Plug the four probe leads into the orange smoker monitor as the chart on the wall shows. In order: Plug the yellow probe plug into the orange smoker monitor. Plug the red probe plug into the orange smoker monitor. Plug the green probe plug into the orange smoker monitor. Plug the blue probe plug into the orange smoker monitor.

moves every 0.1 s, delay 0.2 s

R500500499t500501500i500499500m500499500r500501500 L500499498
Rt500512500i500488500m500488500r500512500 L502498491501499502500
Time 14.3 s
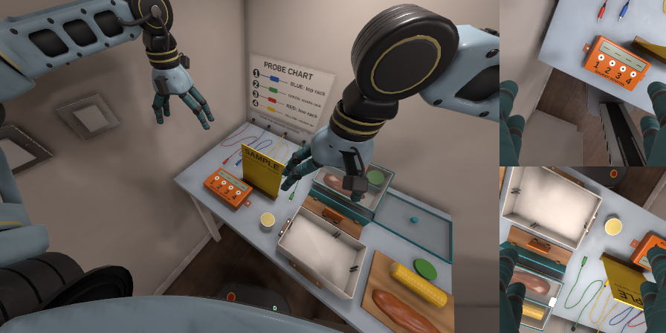C551 R535569296500600500402500520112t519434631i519566631m481566631r481434631e605527267 L456568348500600500598500481112t519566631i519434631m481434631r481566631e403526295 E511550

L505495480503496505500
Rt500511500i500489500m500489500r500511500 L509492465505493509500
R501499498t500511499i500490499m500490499r500510499 L513489452507491513500
Rt500511500i500490500m500490500r500510500 L515487443507489515500
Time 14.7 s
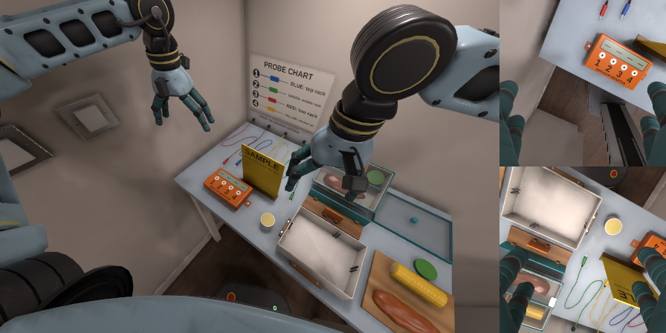C551 R535570296500600500402500520092t519446631i519554632m481554632r481446632e605527267 L457567343495600503599505484112t519566631i519434631m481434631r481566631e402525293 E511550

Rt500511500i500489500m500489500r500511500 L516486440508488516500e511476493
Rt500512500i500489500m500489500r500511500 L516487440508488516500e517470492
Rt500512500i500489500m500489500r500511500 L516487440507488516500e524462488
Rt500512500i500489500m500489500r500511500 L513489446506489514500e526464488
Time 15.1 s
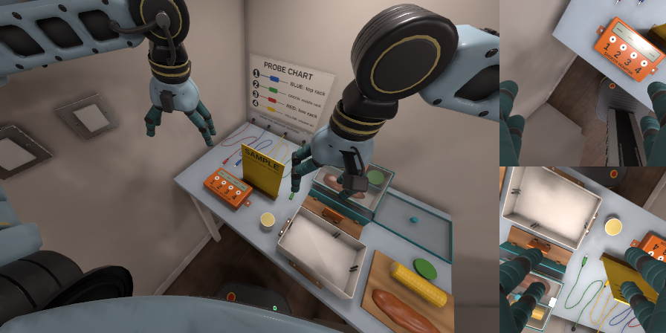C551 R535569296500600500402500520066t519460631i519543631m481543631r481457631e604527268 L462562324477597512597524499112t519566631i519434631m481434631r481566631e404517291 E511550

Rt500512500i500488500m500488500r500512500 L511490456505491512500
Rt500512500i500488500m500488500r500512500 L507494470503494508500
Rt500511500i500488500m500488500r500512500
Rt500506500i500488500m500488500r500512500 L500499494
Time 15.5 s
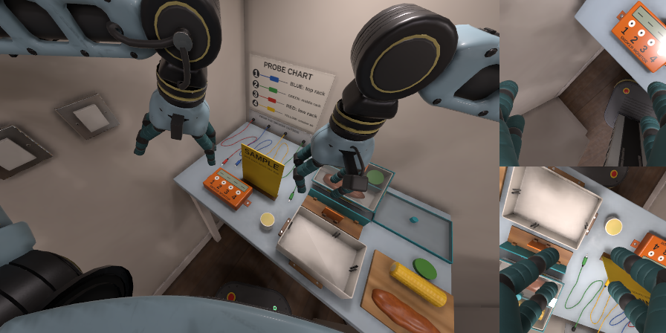C551 R535569296500600500402500520038t519475631i519529632m481529632r481471632e604527268 L465559308461591516592537512112t519566631i519434631m481434631r481566631e411506287 E511550

Rt500504500i500494500m500494500r500506500
Rt500502499i500498499m500498499r500502499
Rt500505499i500493498m500493498r500507498
Rt500501500i500498500m500498500r500502500
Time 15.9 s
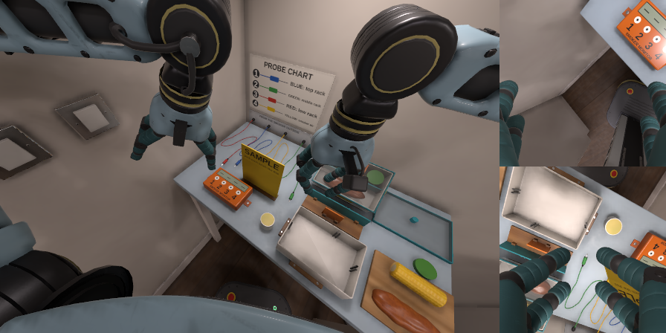C551 R535569296500600500402500520021t519482631i519520631m481520631r481480631e604527268 L466559307460590515591538513112t519566631i519434631m481434631r481566631e412506287 E511550

Rt500499500 L501499498
R500499497 L501499497
hold
hold
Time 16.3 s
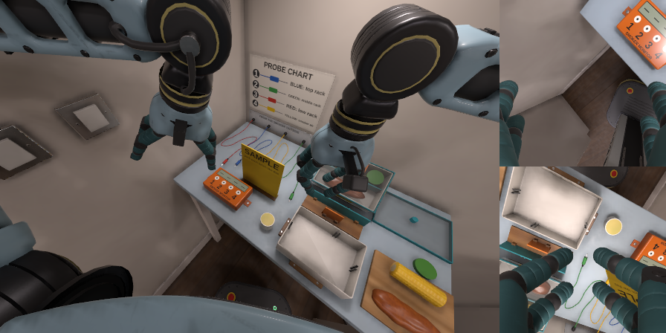C551 R535569296500600500402500520018t519483631i519518631m481518631r481482631e604527268 L466558307460590515591538513112t519566631i519434631m481434631r481566631e412506287 E511550

hold
hold
B501500501
B504499509
B509498522
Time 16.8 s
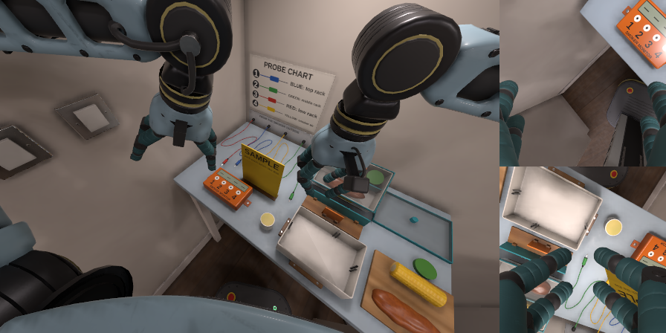C551 R535569296500600500402500520019t519483631i519518631m481518631r481482631e604527268 L466558306460590515591538513112t519566631i519434631m481434631r481566631e412506287 E511550

B516497537
B522497549
B527496560
B530496569
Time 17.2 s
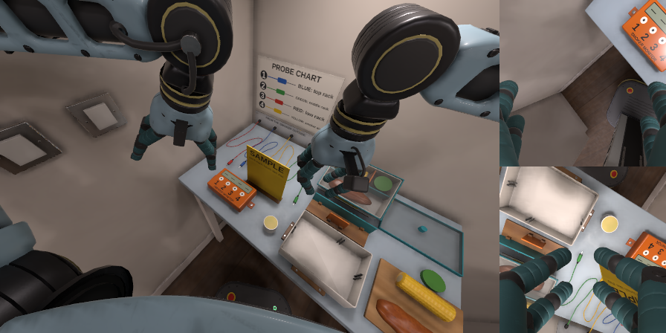C551 R535569296500600500402500520019t519483631i519518631m481518631r481482631e604528272 L466558307460590515591538513112t519566631i519434631m481434631r481566631e412506288 E511550

B533496575
B534496577
B533496575
B530496570
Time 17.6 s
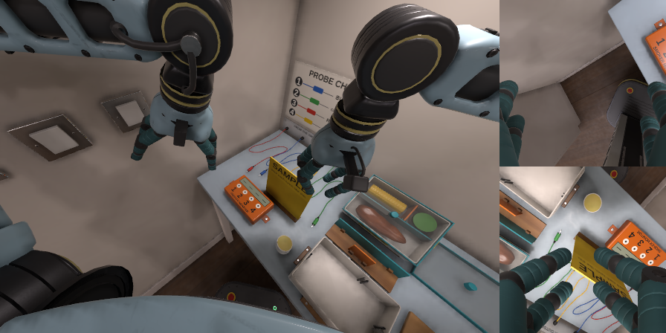C551 R535569296500600500402500520019t519483631i519518631m481518631r481482631e603527272 L466558307460590515591538513112t519566631i519434631m481434631r481566631e411506286 E511550

B527496563
B523496553
B518497540
B511498526
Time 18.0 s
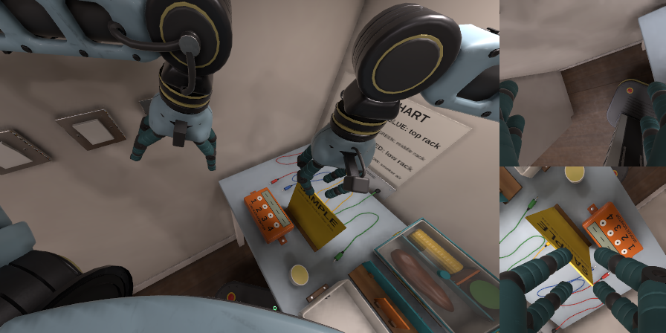C551 R535569295500600500402500520019t519483631i519518631m481518631r481482631e604527270 L466558306460590515591538513112t519566631i519434631m481434631r481566631e412506286 E511550

hold
hold
hold
hold
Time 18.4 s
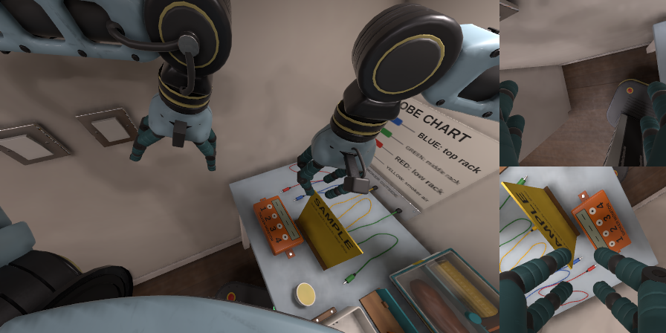C551 R535569295500600500402500520019t519483631i519518631m481518631r481482631e604527266 L466558306460591515591538513112t519566631i519434631m481434631r481566631e412506286 E511550

hold
hold
hold
hold
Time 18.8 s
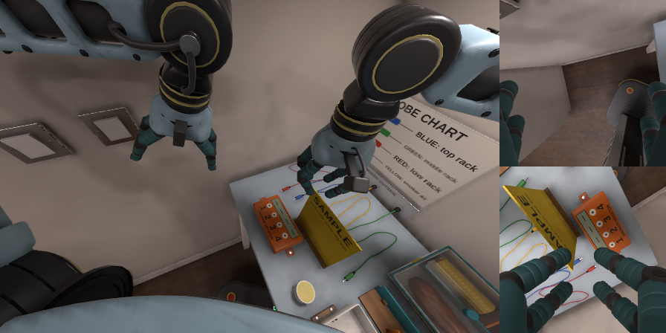C551 R535569296500600500402500520019t519483631i519518631m481518631r481482631e604527268 L466558307460590515591538513112t519566631i519434631m481434631r481566631e412506287 E511550

hold
R500500500
R498503506502501503500
R495506517506503507500
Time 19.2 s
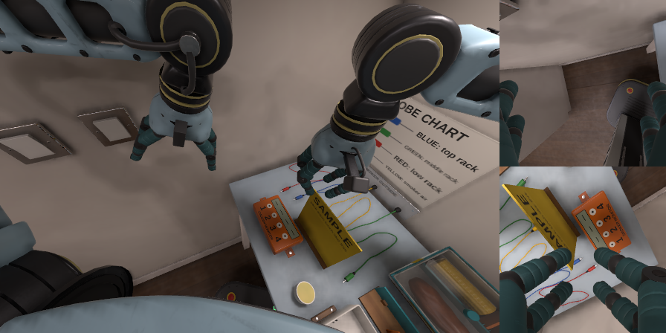C551 R535569296500600500402500520019t519483631i519518631m481518631r481482631e605527268 L466558306460590515591538513112t519566631i519434631m481434631r481566631e412506287 E511550

R493510530512505513500
R492513545518507518500
R493514558524508523500
R498511570531509526500
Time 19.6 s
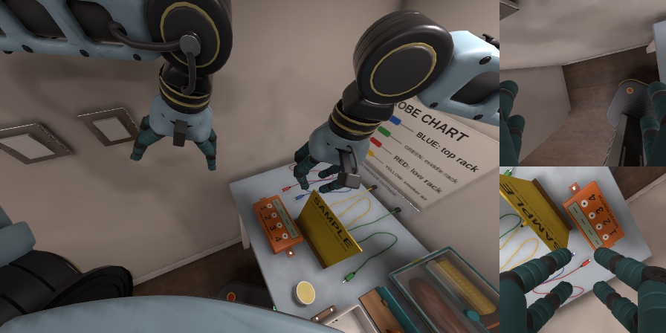C551 R533572303491599508403489523019t519482631i519518631m481518631r481482631e607531267 L466558306460590515592538513112t519566631i519434631m481434631r481566631e413506287 E511550

R506507577537508527500e526541480
R516502578543506525500e528545473
R526497571547503522500e526545468
R534494556550500517500e525542460 Le501501501
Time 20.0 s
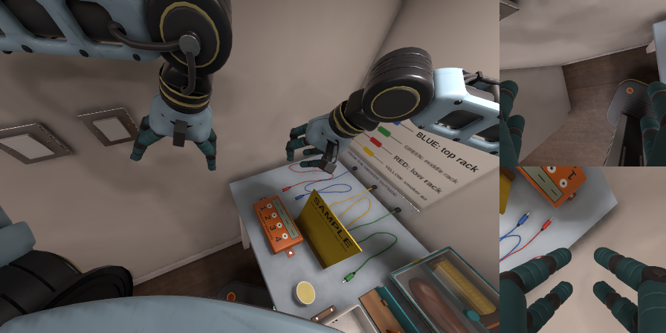C551 R532575328466583544414453521019t519482631i519518631m481518631r481482631e615544262 L466558306460591515592538513112t519566631i519434631m481434631r481566631e412506287 E511550

R538494536552494510500
R539498513552488501500
R540507492551483489500
R542520476547481478500
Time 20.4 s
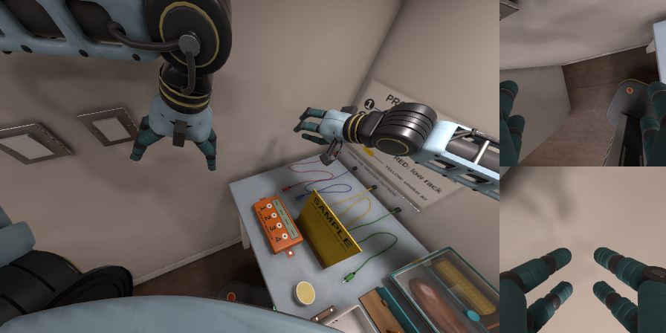C551 R543573348453539579424436487019t519482631i519518631m481518631r481482631e622557247 L466558306460591515592538513112t519566631i519434631m481434631r481566631e412506287 E511550

R542534466541480468500
R538546457534479462500e505503454
R532553450526477459500e503495458
R526559445519474460500e502491466
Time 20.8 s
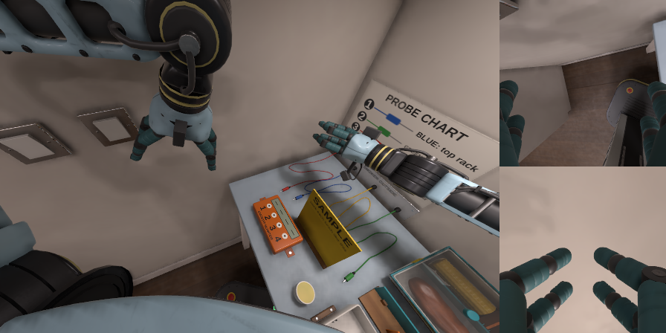C551 R557579341441511580421477444019t519482631i519518631m481518631r481482631e626561229 L466558306460591515592538513112t519566631i519434631m481434631r481566631e412506287 E511550

R521559443512473463500
R519555445507474468500
R516546451503478474500
R513535460501482480500
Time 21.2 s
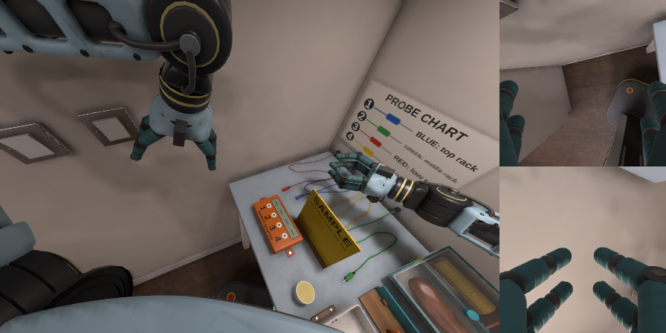C551 R566599323427525564441525423019t519482631i519518631m481518631r481482631e626557218 L466558307460590515591538513112t519566631i519434631m481434631r481566631e412506287 E511550

R509523473499488487500
R504512485499493493500
R501504494
hold
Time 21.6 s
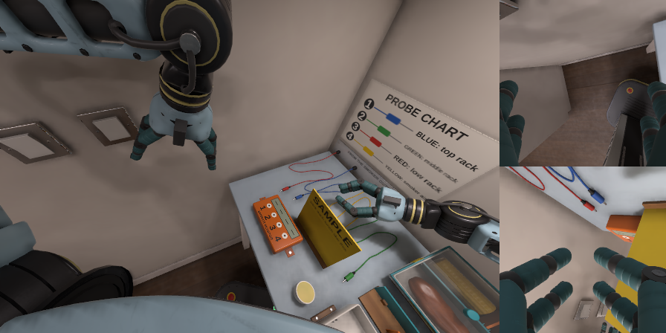C551 R570611310423541550464536414019t519482631i519518631m481518631r481482631e626555215 L466558307460590515591538513112t519566631i519434631m481434631r481566631e412506287 E511550

hold
hold
hold
hold
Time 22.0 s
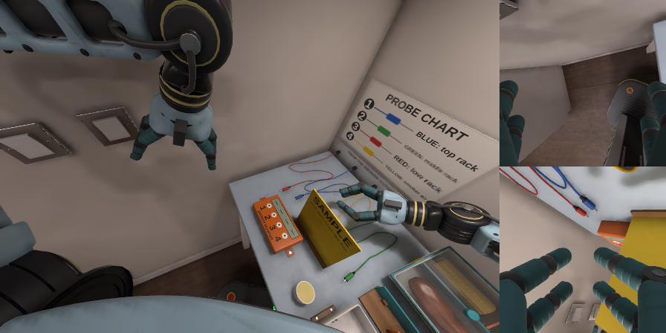C551 R571612309423542548466536413019t519482631i519518631m481518631r481482631e626554215 L466558307460590515591538513112t519566631i519434631m481434631r481566631e412506287 E511550

R498499500
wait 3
E499500
E484505
E455514
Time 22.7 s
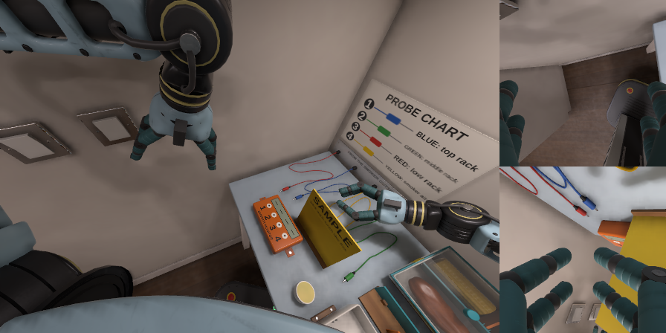C551 R570611310423542548466536413019t519482631i519518631m481518631r481482631e626555215 L466558307460590515591538513112t519566631i519434631m481434631r481566631e412506287 E511550

E423524
E401531
E399531
E418525
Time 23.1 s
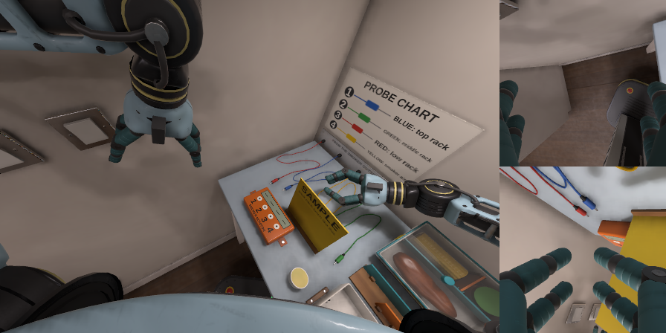C554 R554610323415542532483536408019t519482631i519518631m481518631r481482631e627553241 L452557299458590507587538530112t519566631i519434631m481434631r481566631e403505270 E500554

hold
hold
hold
hold
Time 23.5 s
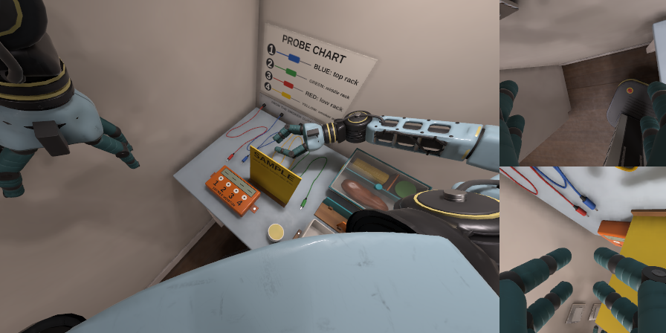C560 R521609337409542503513536408019t519482631i519518631m481518631r481482631e617552283 L432555282458590493573538557112t519566631i519434631m481434631r481566631e396503238 E481559

hold
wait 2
R500499498499496498500
R500500497499492495500
R501501495498488492500
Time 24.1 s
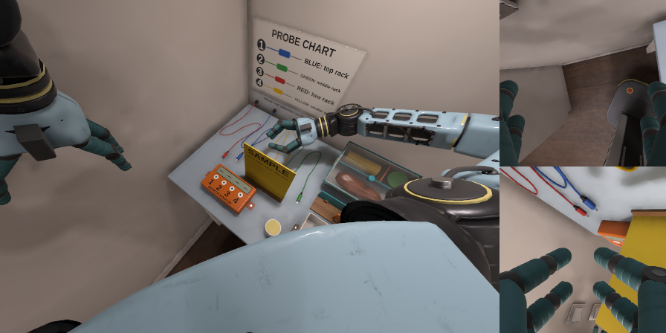C560 R520608337409542502515536408019t519482631i519518631m481518631r481482631e616552285 L432555281458590492572538558112t519566631i519434631m481434631r481566631e396503236 E480560

R502502493497486490500
R503504490496484489500
R505506487496483489500
R506508485496482488500
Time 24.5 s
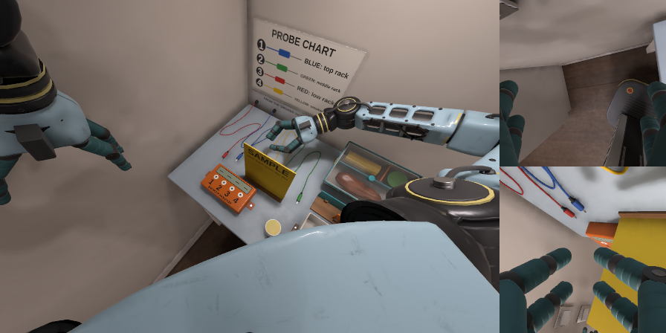C560 R520609335414550488531532410019t519482631i519518631m481518631r481482631e614555288 L432555281458590492572538558112t519566631i519434631m481434631r481566631e396503236 E480560

R507509483496482488500
R507512482496482488500
R507514482496482488500
R506518484496482488500
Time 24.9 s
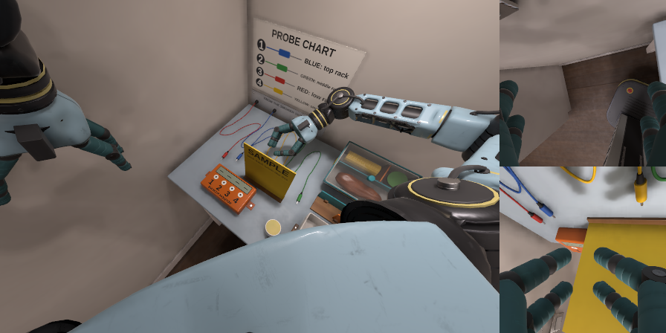C560 R523612330426560468553521418019t519482631i519518631m481518631r481482631e611558292 L432555281458590492572538558112t519566631i519434631m481434631r481566631e396503236 E480560

R505519486496482489500
R504519489497483490500
R502518492497485491500
R501516495498489492500
